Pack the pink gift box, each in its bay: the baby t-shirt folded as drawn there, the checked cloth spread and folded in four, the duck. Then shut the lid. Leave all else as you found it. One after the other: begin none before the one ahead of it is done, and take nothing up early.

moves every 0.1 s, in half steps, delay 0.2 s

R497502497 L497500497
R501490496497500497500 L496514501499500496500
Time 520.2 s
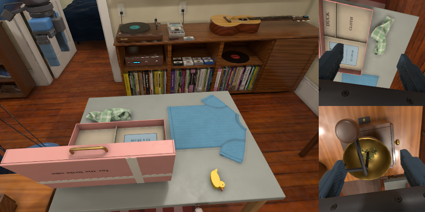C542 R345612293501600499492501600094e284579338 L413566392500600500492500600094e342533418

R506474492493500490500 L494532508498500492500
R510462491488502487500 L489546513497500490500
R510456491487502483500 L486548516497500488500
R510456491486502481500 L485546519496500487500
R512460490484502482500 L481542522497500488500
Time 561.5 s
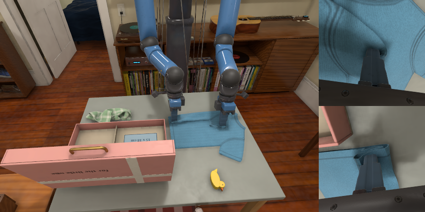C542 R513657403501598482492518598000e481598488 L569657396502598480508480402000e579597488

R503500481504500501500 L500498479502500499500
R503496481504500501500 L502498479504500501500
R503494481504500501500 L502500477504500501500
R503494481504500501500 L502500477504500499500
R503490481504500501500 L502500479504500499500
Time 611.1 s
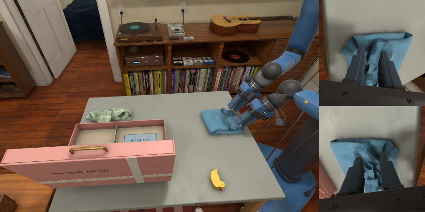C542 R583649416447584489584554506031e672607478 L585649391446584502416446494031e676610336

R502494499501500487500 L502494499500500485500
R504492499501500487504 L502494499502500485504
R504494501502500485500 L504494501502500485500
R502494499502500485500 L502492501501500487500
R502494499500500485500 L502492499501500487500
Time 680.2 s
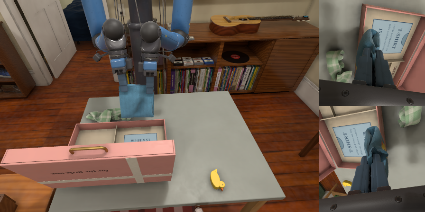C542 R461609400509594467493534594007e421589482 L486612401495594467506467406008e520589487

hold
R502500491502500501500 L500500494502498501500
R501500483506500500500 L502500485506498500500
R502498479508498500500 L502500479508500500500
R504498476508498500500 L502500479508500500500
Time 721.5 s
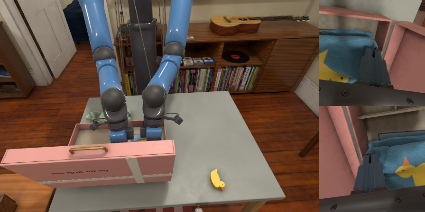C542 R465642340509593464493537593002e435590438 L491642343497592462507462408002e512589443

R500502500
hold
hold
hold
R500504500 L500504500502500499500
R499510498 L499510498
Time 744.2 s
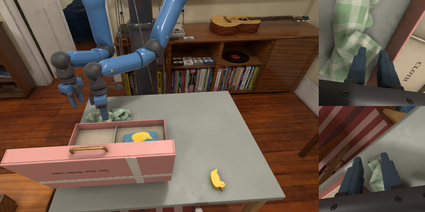C542 R396642417501600495544504590032e419607492 L431649401502599485531486406022e489593464

L498492501504470505500
L498492501504470505503
L498494501505470503500
L496496501505472503500
L496496501504472505500
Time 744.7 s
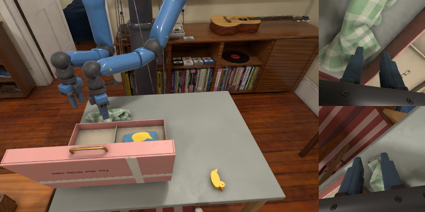C542 R396642417501600495544504590032e419607492 L431647401501599489556490418030e488592462

L498498501504470505500
L500500500503470503500
L500500500502470501500
L499502498502472501500
L498502499502472501500
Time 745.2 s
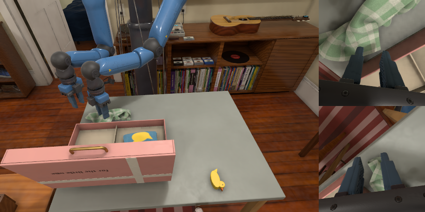C542 R396642417501600495544504590032e419607492 L430646401500600493577495437030e487591461

L498504499502472501500
L499504498502472501500
L499506496502474501500
L499506496502474501500
L499508498502476501500
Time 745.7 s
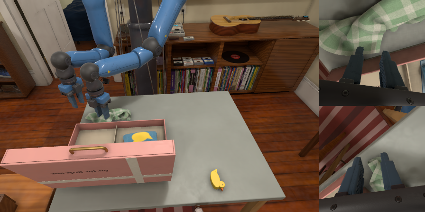C542 R396642417501600495544504590032e419607492 L430647401501600496592498460030e486590459

L498508499502478501500
L497508497502478501500
L497508497502478501500
L499508498502480501500
L499508498502482499500
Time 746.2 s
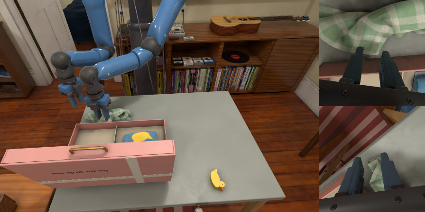C542 R396642417501600495544504590032e419607492 L429649400500600498598499482030e485588457

L499504498500490500500
hold
hold
L496502501502504499500
L492506500502508501500
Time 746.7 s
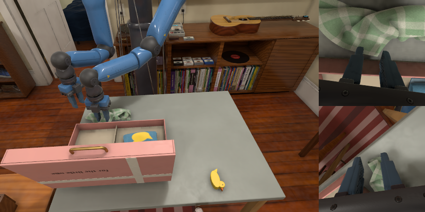C542 R396642417501600495544504590032e419607492 L429651399500600500600500495030e485587456

L490506501504510501500
L490508501504510501500
L492510500502510501500
L496512501502508501500
L500510500
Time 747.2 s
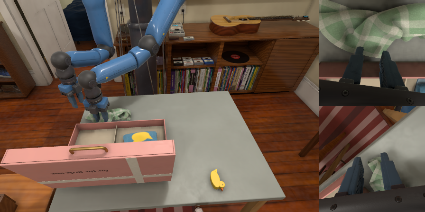C542 R396642417501600495544504590032e419607492 L427652400500600502599501488030e483585455

L500512500
L500514500
L501514502
L500512500
L500510500
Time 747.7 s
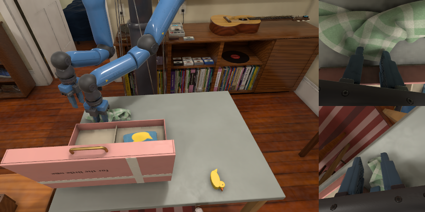C542 R396642417501600495544504590032e419607492 L426656400499600504599501484030e482584453

L500506500
hold
hold
hold
L500502500
L501504502
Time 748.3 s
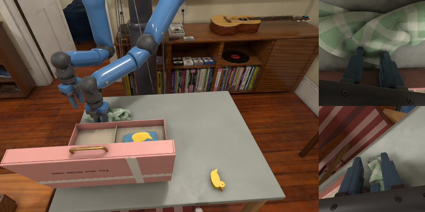C542 R396642417501600495544504590032e419607492 L426658400499600503599501485030e482583453

hold
L500502500
L500504500
L500504500
L500504500
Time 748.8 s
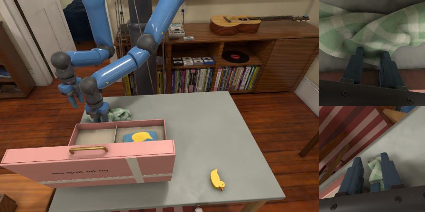C542 R396642417501600495544504590032e419607492 L426659400499600504599501485030e482583453

hold
hold
hold
hold
L500506500
hold
L500504500
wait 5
L501504502500500500496
hold
L500506500
hold
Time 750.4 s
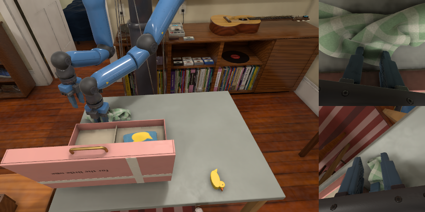C542 R396642417501600495544504590032e419607492 L426659400499600503599501485030e482583453

hold
L502504501
hold
hold
hold
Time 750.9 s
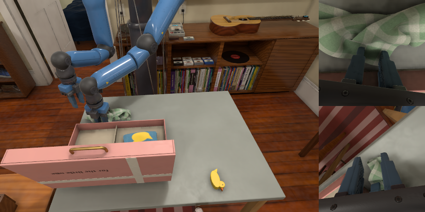C542 R396642417501600495544504590032e419607492 L426659400499600503599501484026e482583453

L502506499
hold
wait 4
L502504501
hold
hold
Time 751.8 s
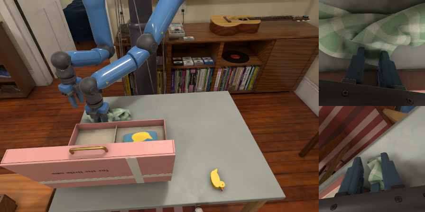C542 R396642417501600495544504590032e419607492 L426659400499600504599501485026e482583453

L500506500
hold
hold
hold
L502504501
hold
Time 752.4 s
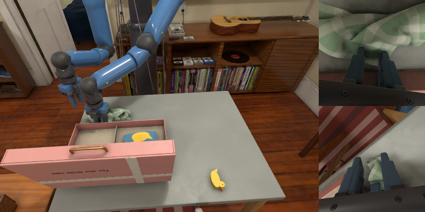C542 R396642417501600495544504590032e419607492 L426659400499600503599501485026e481583453

hold
L502506499
hold
hold
hold
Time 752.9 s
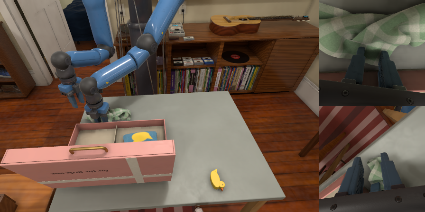C542 R396642417501600495544504590032e419607492 L426659400499600503599501484026e482583453

hold
L502504501
hold
hold
L500506500
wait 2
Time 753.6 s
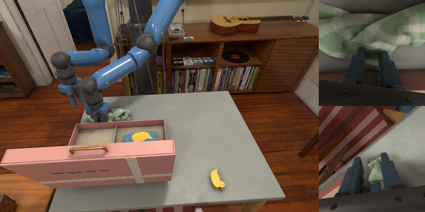C542 R396642417501600495544504590032e419607492 L426659400499600503599501484026e482583453

hold
L502504501
hold
hold
L502506499
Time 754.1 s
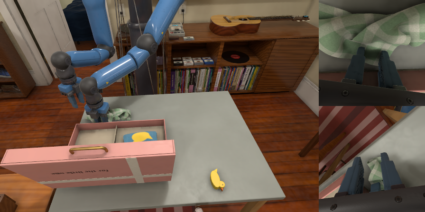C542 R396642417501600495544504590032e419607492 L426659400499600503599501484026e482583453

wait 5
L501504502
hold
hold
L502506499
L502506499500500500496
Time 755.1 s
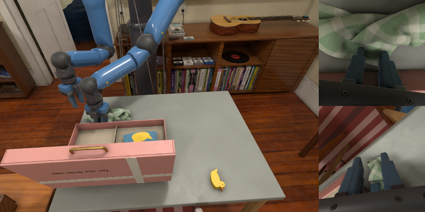C542 R396642417501600495544504590032e419607492 L426659400499600503599501485026e482583453

hold
L502504499500500500496
hold
hold
L501506502499500498497
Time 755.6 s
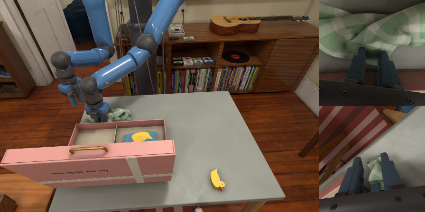C542 R396642417501600495544504590032e419607492 L426659400499600503599502484023e482583453

hold
hold
L502504501500500500496
hold
L502506501500500500497
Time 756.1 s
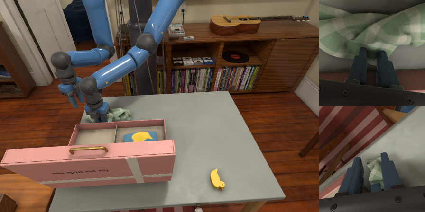C542 R396642417501600495544504590032e419607492 L426659400499600503599501485019e481583453

hold
hold
hold
L502506499500500500497
hold
L502504501499500498497
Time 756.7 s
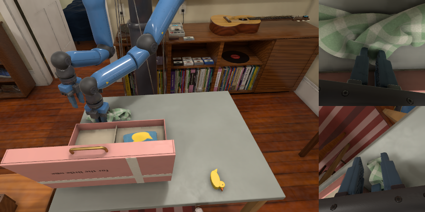C542 R396642417501600495544504590032e419607492 L426659400499600503599501485016e482583453

hold
L502506501500500500497
hold
hold
hold
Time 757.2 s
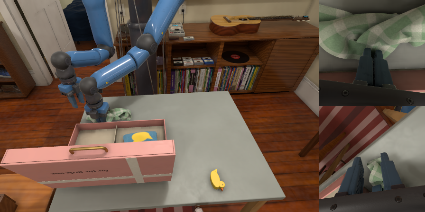C542 R396642417501600495544504590032e419607492 L426659400499600503599501485007e482583453

L502506501502500499497
hold
L502506501499502498505
hold
L502506501500500500500
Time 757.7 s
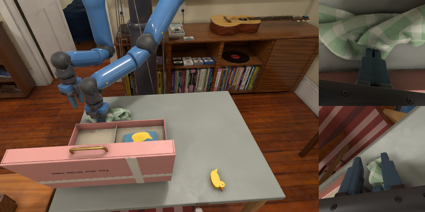C542 R396642417501600495544504590032e419607492 L426659400499600504599502485002e481583453

hold
L502506501500500500495
hold
hold
hold
hold
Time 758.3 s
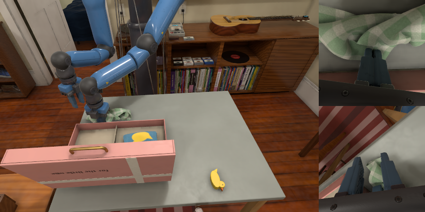C542 R396642417501600495544504590032e419607492 L426659400499600503599502484003e482583453

hold
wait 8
L501494502
L502486501498500501500
L502480501
L502476501498500501500
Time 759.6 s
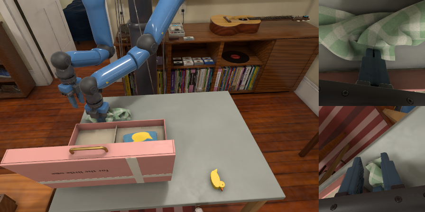C542 R396642417501600495544504590032e419607492 L426658400499600503599501484001e482583453

L502472501496500501500
L504472501497500503500
L506472500
L506470498499500502500
L506470498497498503500
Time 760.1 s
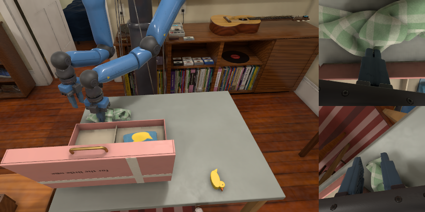C542 R396642417501600495544504590032e419607492 L427651400497600501599503484001e485587456

L506470500495496504500
L508470500495496504500
L510470499495498504500
L512470499495498505500
L512470499495496505500
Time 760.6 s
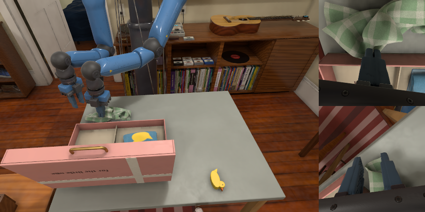C542 R396642417501600495544504590032e419607492 L429643400494600497599505487001e488590459

L513470501497496503500
L511470501495496504500
L511474501493496506500
L511476501494496508500
L511476501496494507500
